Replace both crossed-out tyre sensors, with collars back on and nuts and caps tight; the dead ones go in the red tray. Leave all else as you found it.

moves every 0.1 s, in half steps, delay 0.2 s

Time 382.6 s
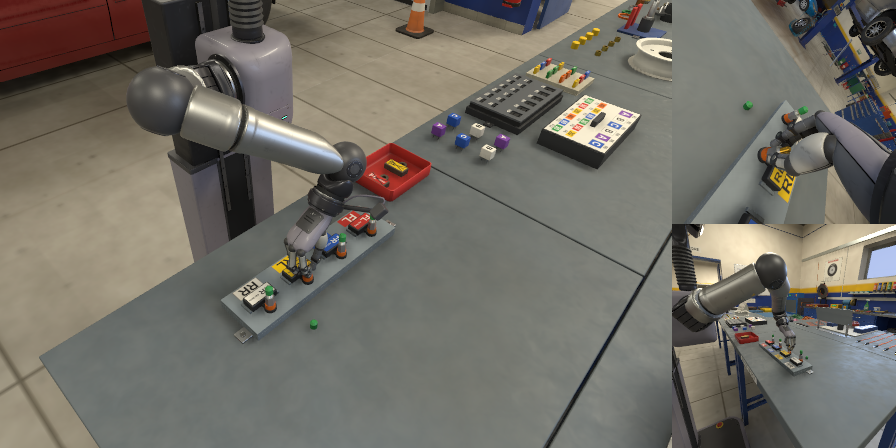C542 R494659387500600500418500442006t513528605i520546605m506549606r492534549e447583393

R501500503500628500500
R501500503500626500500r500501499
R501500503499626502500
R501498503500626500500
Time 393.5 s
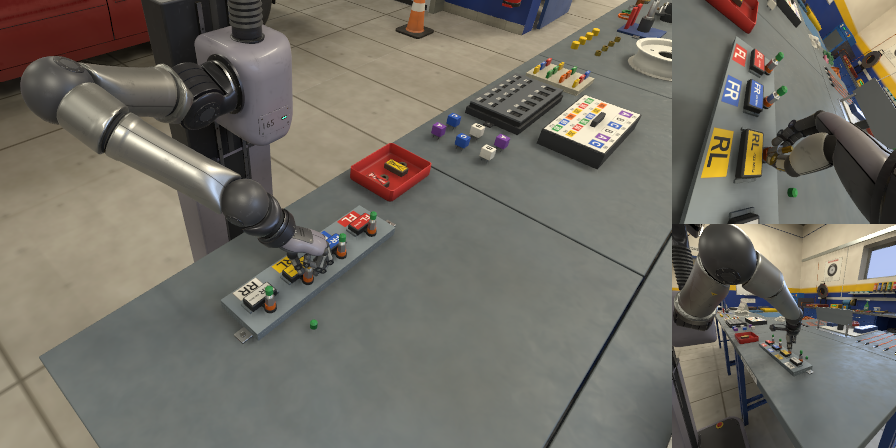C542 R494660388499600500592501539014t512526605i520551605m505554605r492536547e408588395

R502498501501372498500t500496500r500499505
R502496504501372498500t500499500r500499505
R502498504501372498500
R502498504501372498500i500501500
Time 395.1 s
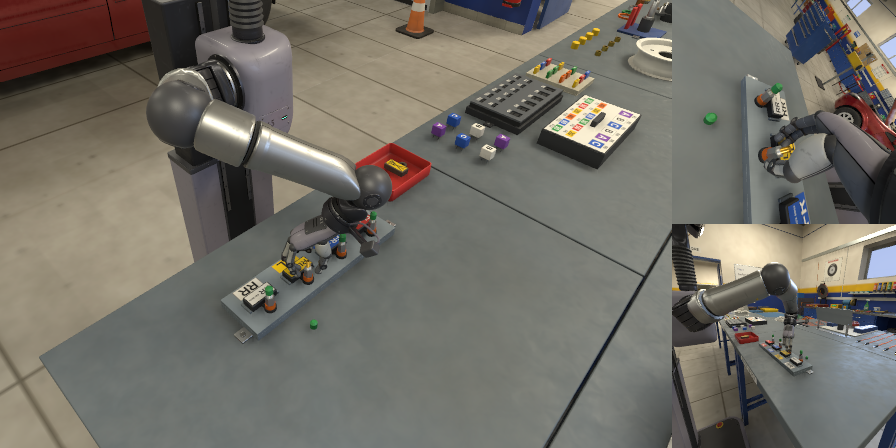C542 R494660387501600500403501476024t512521604i520558605m505557605r492534555e449585392

R501498503500374500500
R501498503500374500500
R501498503500374500500
R501498503500374500500
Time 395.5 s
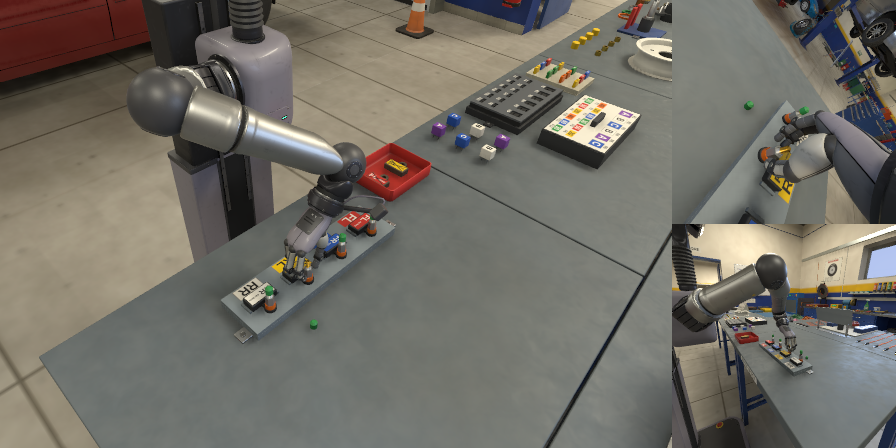C542 R494660387500600500446500416024t512521604i520558605m505557605r492534555e439582392

R501498503498374499500
R501498503498374499500
R501498503498374499500
R502498504498380499500e379578517
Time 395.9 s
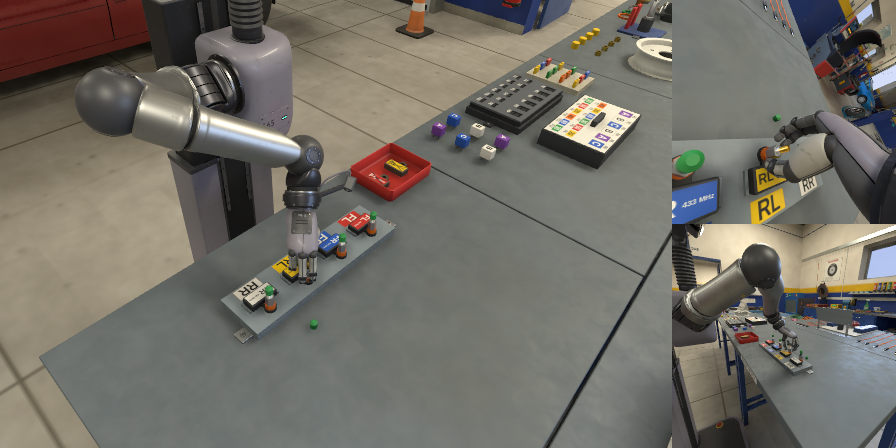C542 R494659387500600501529501404024t512521604i520558605m505557605r492534555e419586392

R503498502498414499500
hold
hold
hold
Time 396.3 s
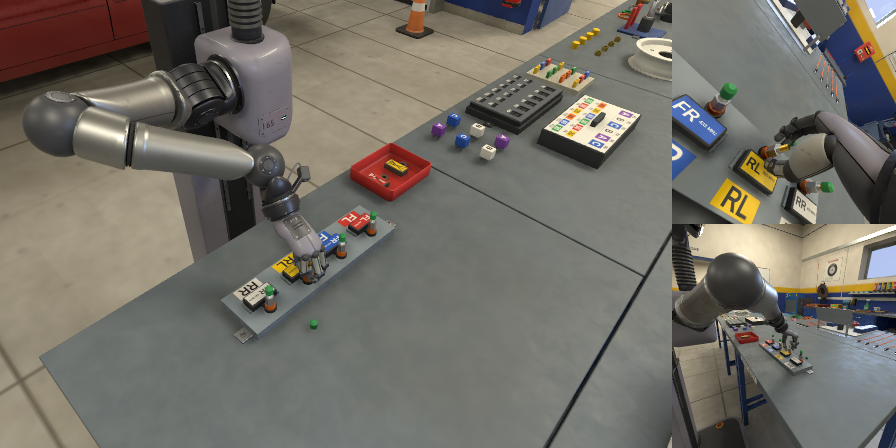C542 R494659387501600500575500434024t512521604i520558605m505557605r492534555e403596395

hold
Rt500503500i500498500m500496500
R499498502500502500500t500504500i500497500m500495500
hold
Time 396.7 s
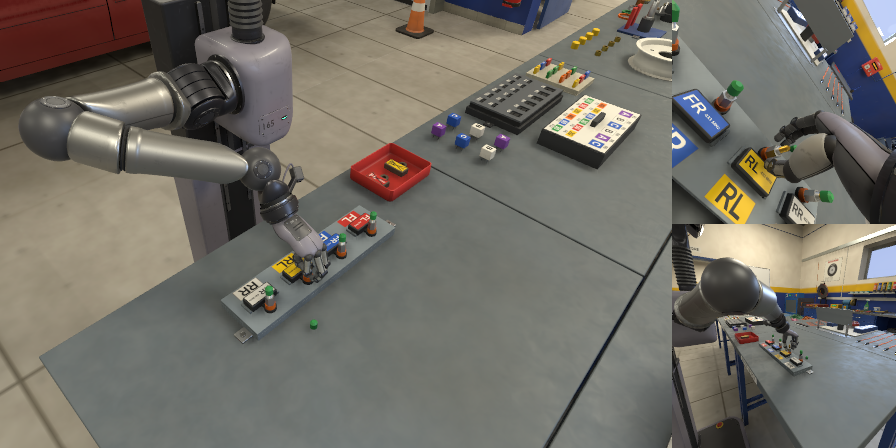C542 R494659387500600500576500435021t512522604i520557605m505555605r492534555e403596395

R501500503500504500500t500503500i500497500m500495500
R502500501499504502500t500503500i500497500m500495500
R502500501499506502500m500495500
R502498501500508500500t500503501i500497501m500495500
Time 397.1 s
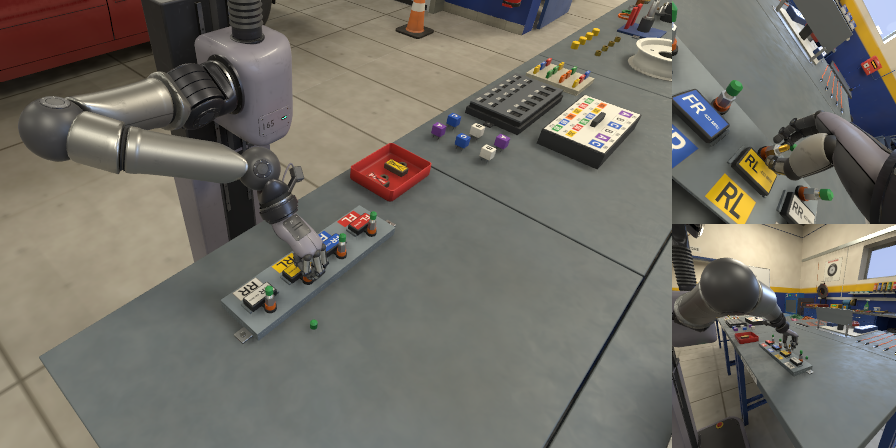C542 R494659387500600500575500433013t512526604i520553605m505550605r492534555e403596395

R501498503500516500500t500499501i500497501m501500500
R501500503500550500500t500499500i500496500
R501500503500586500500i500494499m500501499
R503500502500614500500i500494499e619436485
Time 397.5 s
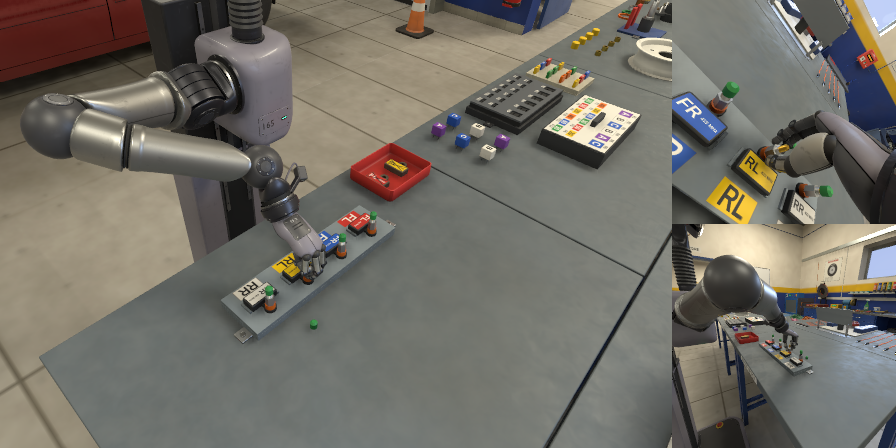C542 R494659387500600500566500425012t512525605i520550606m506549606r492534555e406593394

R503500502500624500500t501506499i500499500m499497499
R502500501500628500500t501511498i499498499m500495499r500500498
R499498502497628501500t501514496i499497498m500493497
R501498503497628501500i498495497r500500497
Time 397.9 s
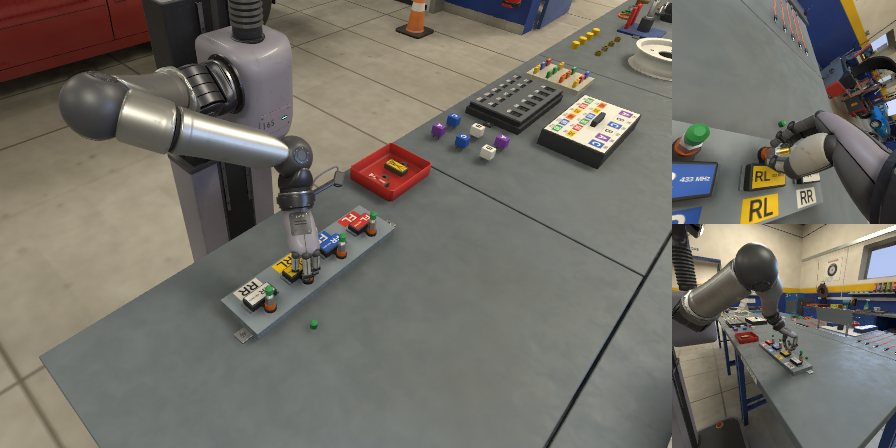C542 R494660387500600501491501400008t512527605i520548605m505549606r492534555e427583392

R501498503499628502500i499494498
R502498501500626500500r500500498
R501498503500626500500t502511497r500500498
R501498503498626499500
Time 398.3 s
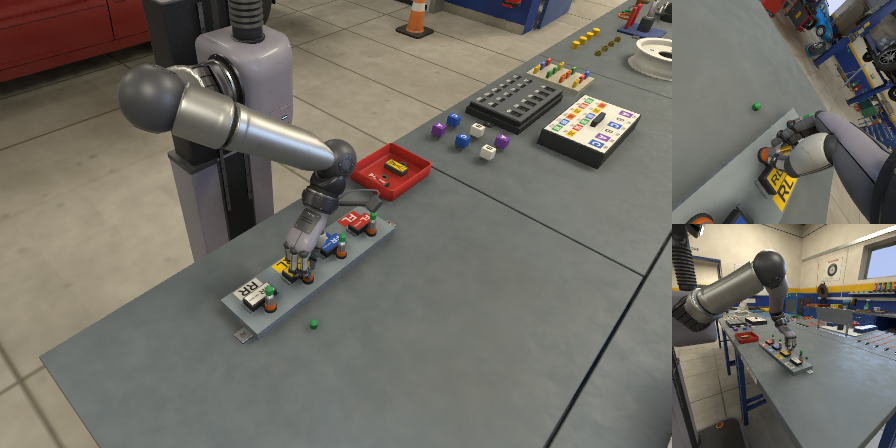C542 R494659387500600500431500428007t512528604i520547605m506549605r492534552e444582393

R501498503500628500500i498495498m499493497r500500498e529528493
R501500503500628500500
R501500503500626500500r500500498
R501500503500626500500
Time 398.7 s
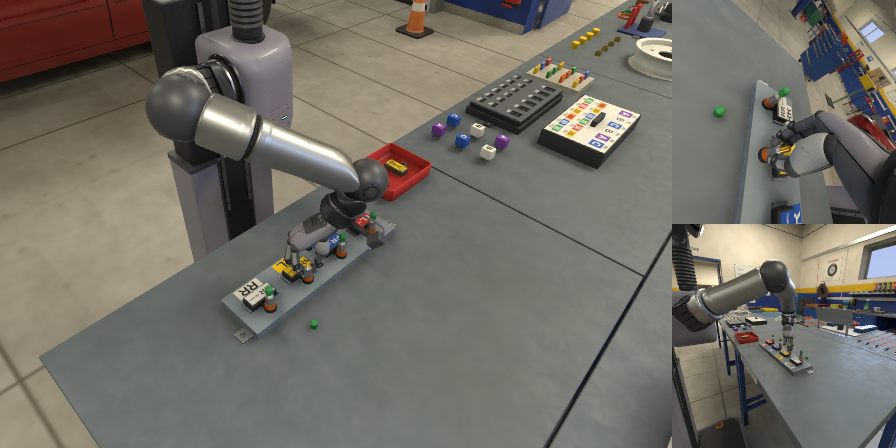C542 R494660388500600500400500507007t512528604i520547605m505549605r492534550e450586392

R502498501500626500500
R502498501500626500500r500501499
R502498501499626502500t501507498i499497499m500495498
R501498503500628500500t501508498i499496499m500494498r500501499
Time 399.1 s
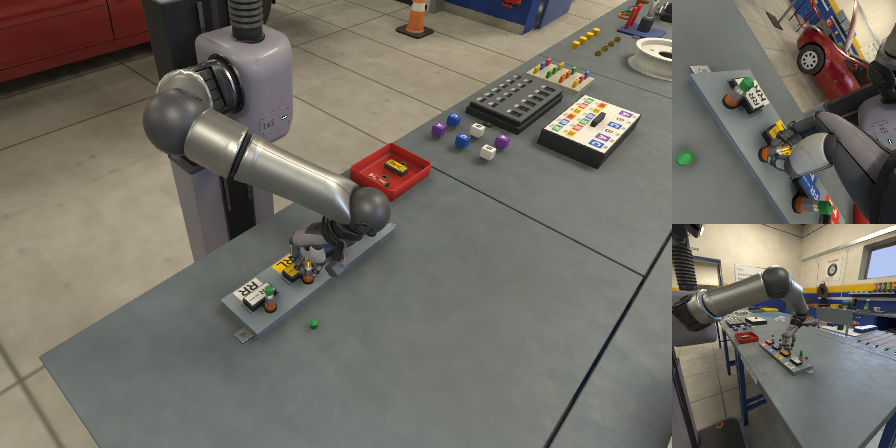C542 R494660387501600500433500574007t512528604i520547605m505549605r492534548e447590390

R501498503500628500500t501509497i499495498m500493497r500501499
R501498503500628500500t501510497
R499498502500626500500t501509497m500494497r500501499
R501498503500626500500t501510497
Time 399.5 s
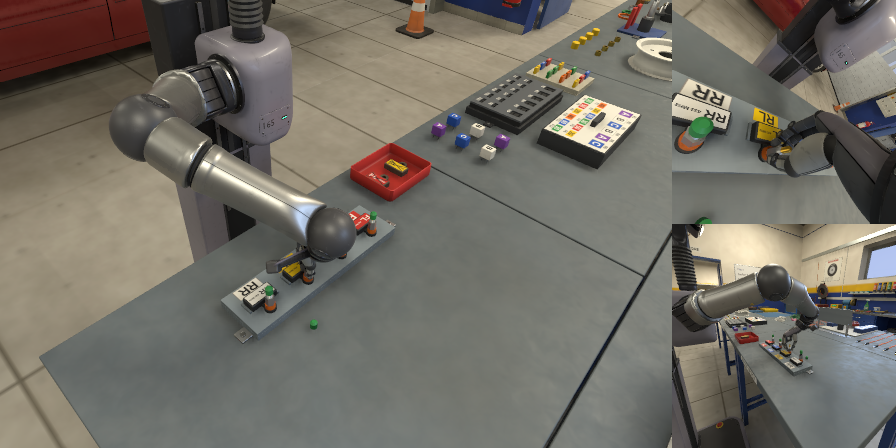C542 R494660387500600499504501600007t512528604i520547605m505548605r492535547e434591388

R501500503500626500500m500493497
R501500503500626500500
R502500501501628498500
R502500501501628498500
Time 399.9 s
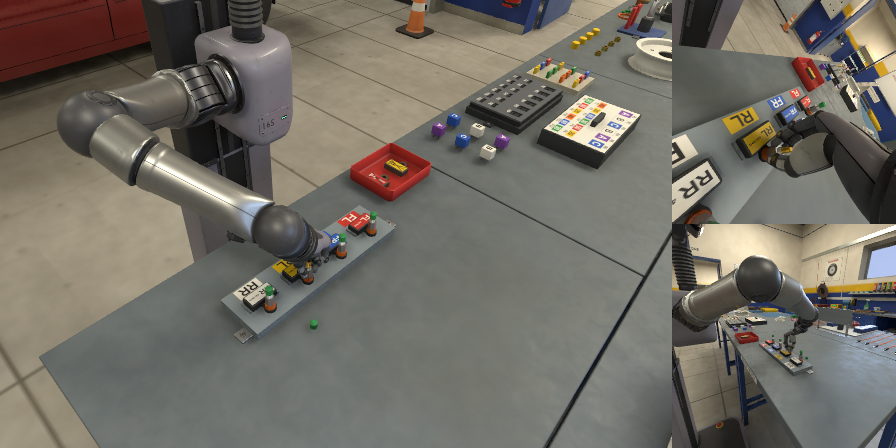C542 R494660387499600499565501576007t512528604i520547605m505549605r492536547e415591391

R503498502501620498500
R503498502501584498500
R502498501501544498500t503508498i499496499m500494497
Rt504507498i499497499
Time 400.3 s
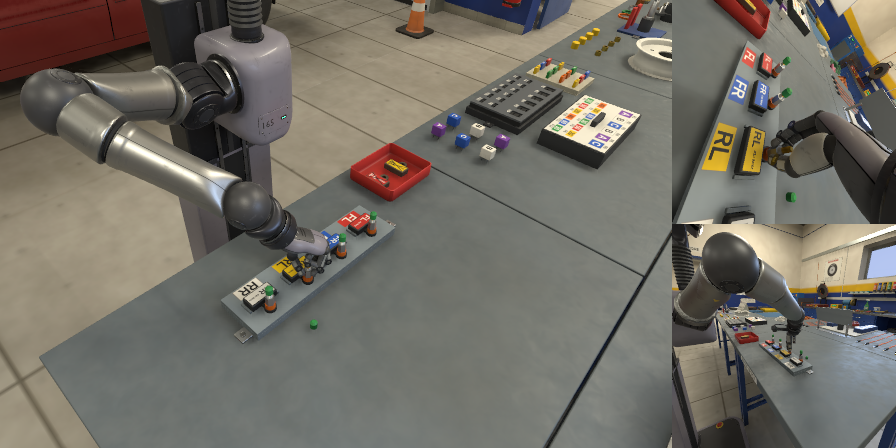C542 R494660388500600499599500513007t510528604i520547605m505548605r492536547e407583398

Rm500495498
Ri499496498
Rt502506499i499496499m500497499
R502498501500498500500t501502500i500499500m500499500
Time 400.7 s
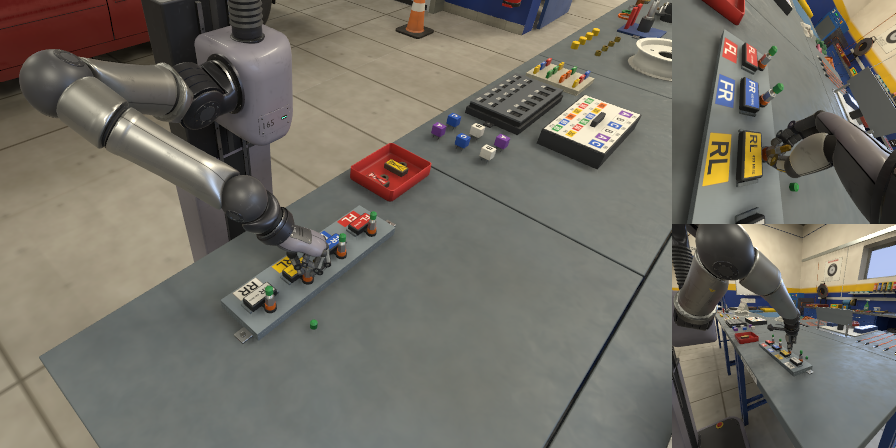C542 R494660388500600500600500509008t511527604i520548605m505547605r492536547e408581399

R502498501500494500500t500499500i500501500m500501500
R501500503500488500500t500498500i500502500m500502500
R501500503500478500500t500497500i500503500m500504500
R502500501500450500500t500496500i500504500m500505500
R500498500500422500500t501495500i500507500m500508500r500499504
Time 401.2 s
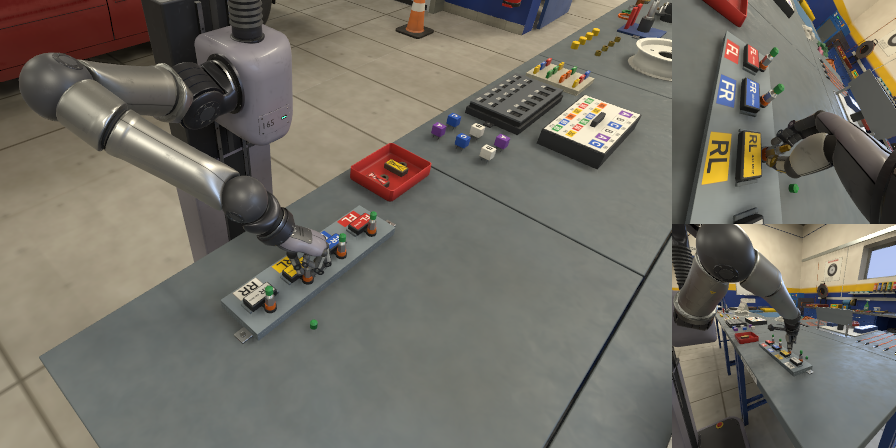C542 R494660388500600500599500514011t511525605i520550605m505549605r492536547e407584398

R500498500500402500500t501497500r500498505
R500498500500394500500r500498507
R503498502500390500500t501500500
R502498504501396498500r500500503
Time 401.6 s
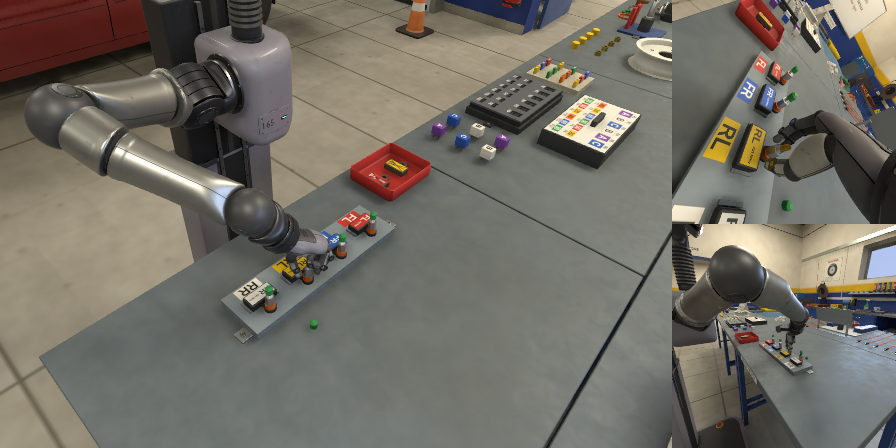C542 R494660387499600500582501557023t512521605i520556605m505557605r492534551e411592392

R502498504501426498500r500500502
R501498503501462498500
hold
hold
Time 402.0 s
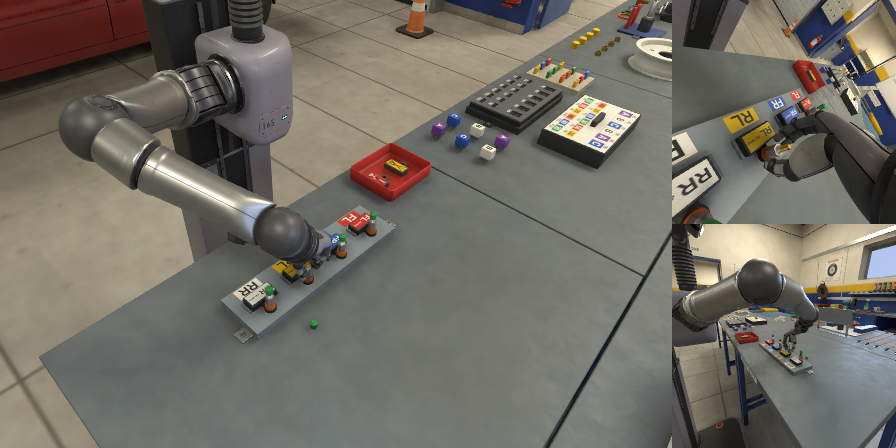C542 R494660387500600500539500592024t512521605i520557605m505558605r492534555e422592389

hold
Rt500505500i500496500m500496500
R501498503499502502500t500506500i500495500m500495500
R501498503500504500500i500495500m500495500
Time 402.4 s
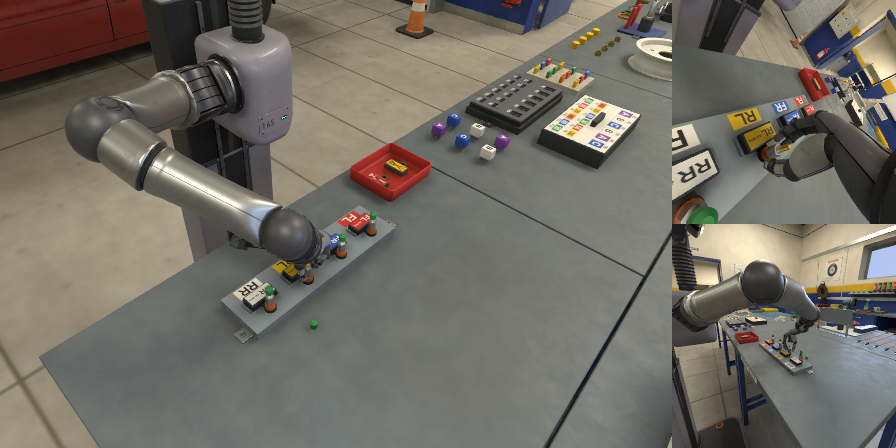C542 R494659387500600500538500592022t512522605i520557605m505557605r492534555e423592389

R501500503500504500500t500505500i500494500m500495500
R501500503500504500500t500505500i500495500m500495500
R501500503500506500500t500500499i500494500m500495500
R501498503500508500500i499499500m500495500
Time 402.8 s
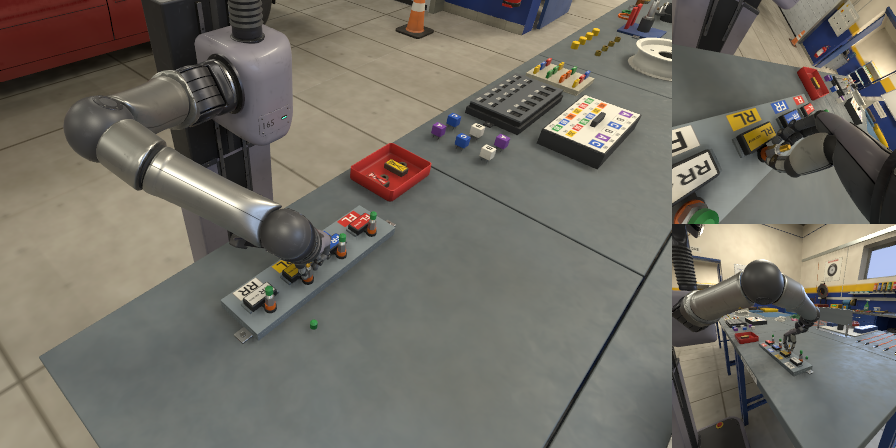C542 R494660388500600500540500592011t512527605i520550606m505550605r492534555e422592389

R502498501500514500500t501502499i499498499m500499499
R500500500499544502500t501510498i499497499m500498499
R500500500499576502500t502516496i499494498m500496497r500500498
R499498502500600500500t502518495i499492497m500494497
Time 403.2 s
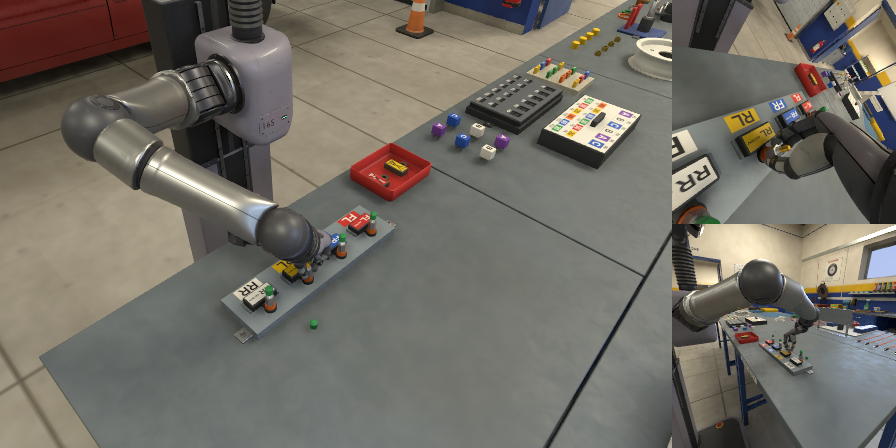C542 R494660387500600500550500587009t512527604i520549606m505548605r492534555e420592390

R501498503499608497500t503515495i498491497m500492496r500500497
R502498504499610497500e439472536
R504498505501604498500r500500498
R503498502501574498500t505509497i498496498m499492496r500500498
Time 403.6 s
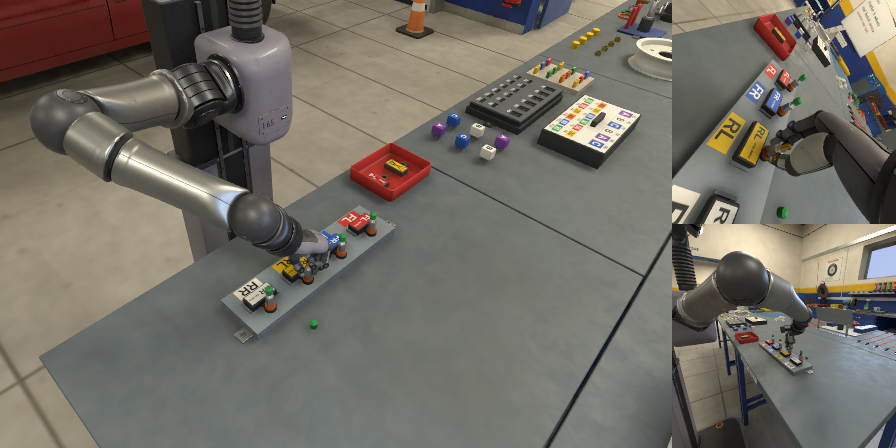C542 R494660388500600499594500534006t510530604i520547605m505550606r492534552e407591394

R503498499501540498500i499497499r500500498
Rt507510497r500500498
Rt507511497r500500498
Rt507512497i499496499r500500498
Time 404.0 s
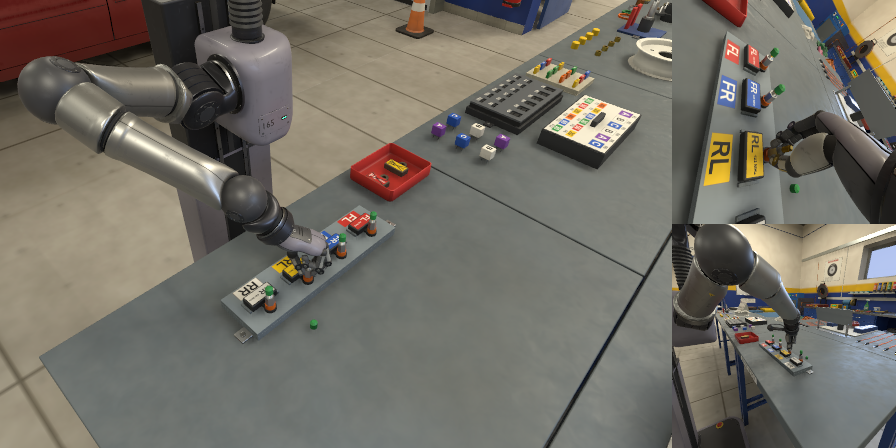C542 R494660388501600500600499510006t510529604i520546605m504549605r492534550e406583398

Rt505510498i499497499m500494498
Rt501503499i499499499m500498499r500500501
R502498501502498501500t499499500i500501500m500501500
Rt500497500i500502500m500502500
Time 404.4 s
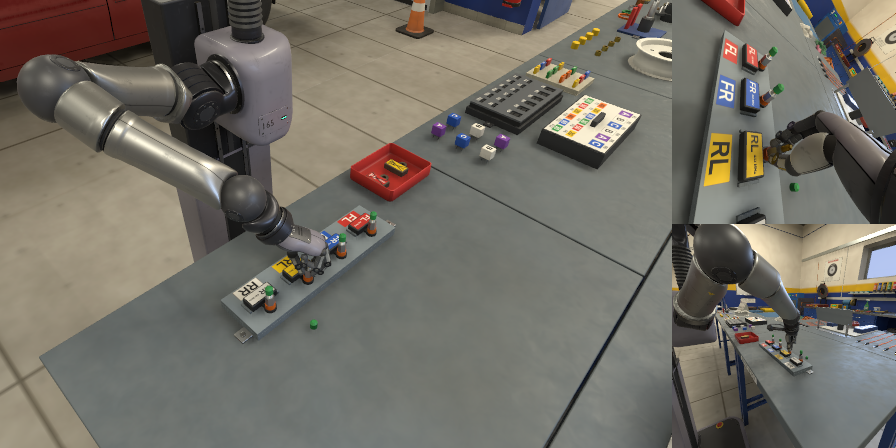C542 R494660388501600500600499510006t510529604i521547605m504550605r492534549e406583399

R502500501499500502500t500497500i500503500m500503500
R502500501499500502500t500496500i500504500m500504500
R502498501499496502500t502491500i500513500m500509500r500500503
R502484501500486500500t502493500i499512500r500500504
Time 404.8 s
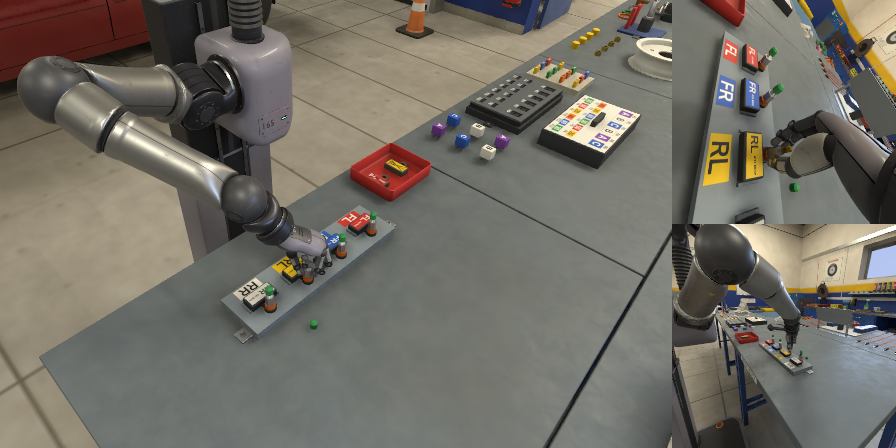C542 R494660388500600500599500510014t509525604i521551605m504554605r492534550e407583398

R502468501500470500500t502495500i499508500m501505500r500500504
R501460503500438500500r500500503
R500458500500406500500t501499500
R500460500500386500500
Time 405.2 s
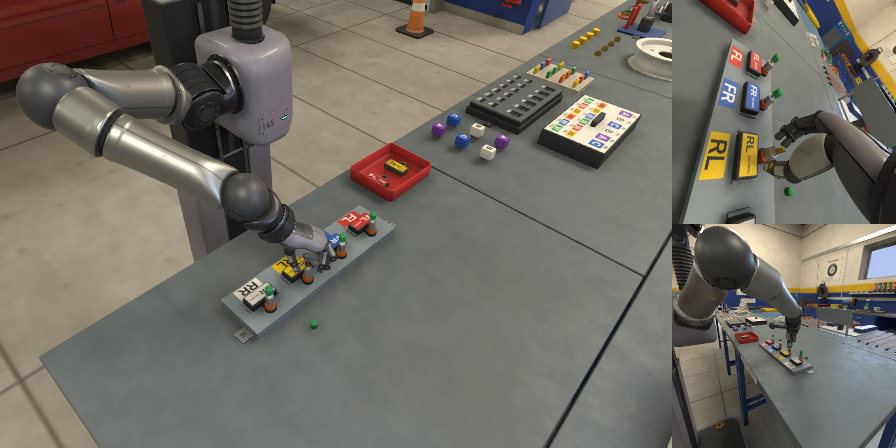C542 R494655388499600500594501534029t512519604i520561605m505560605r492534555e405587397

R502460497501376498500
R505462489501374498500
R506468477501374498500
R508476464500374500500
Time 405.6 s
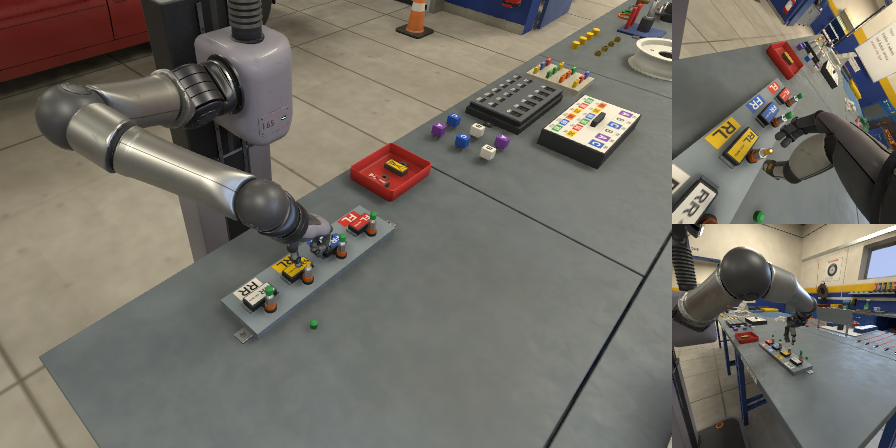C542 R494648386500600499547501588029t512519604i520561605m505560605r492534555e417589392

R509484455500374500500
R510492446500374500500
R510498444499374502500
R508506445499374502500
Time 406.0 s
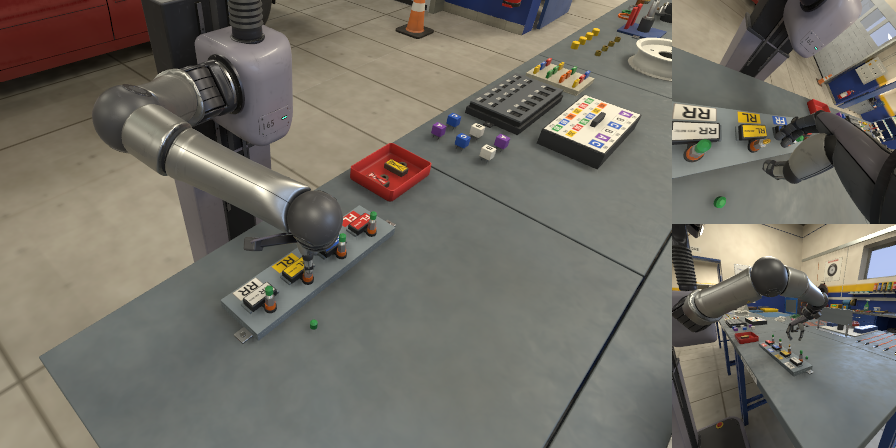C542 R495646379501600500483500598029t512518604i520561605m505560605r492534555e438588390

R508512450499374502500
R507522458499374502500e568486525
R505528465497376501500e550468529
R501532474497374501500e528454529
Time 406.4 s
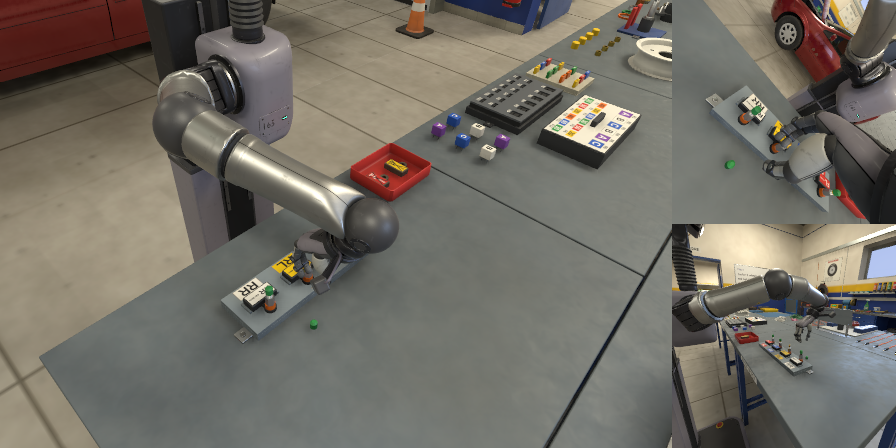C542 R497649369501600501414500551029t512518604i520561605m505560605r492534555e454590392

R498534482497374501500e504460519
R498536489499374502500
R499536497500374500500
R500534500500376500500
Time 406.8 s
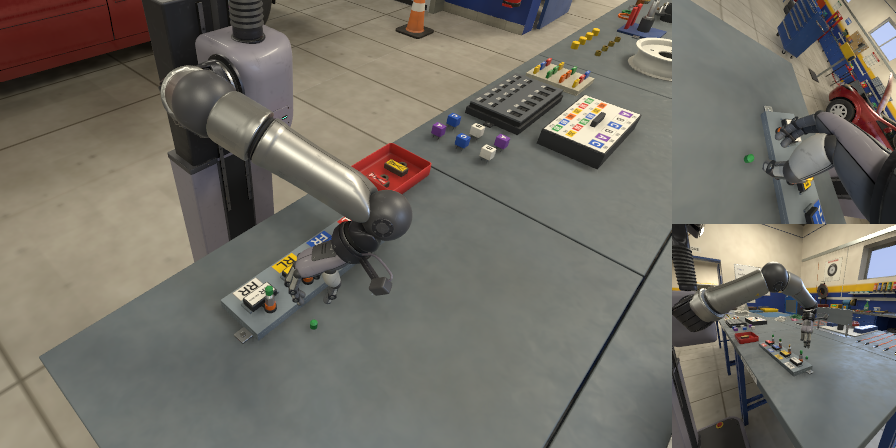C542 R497654366500600500401500487029t512518604i520561605m505560605r492534555e457583396

R501534503500380500500
R501532506500404500500
R501530506500434500500
R502520504498466499500
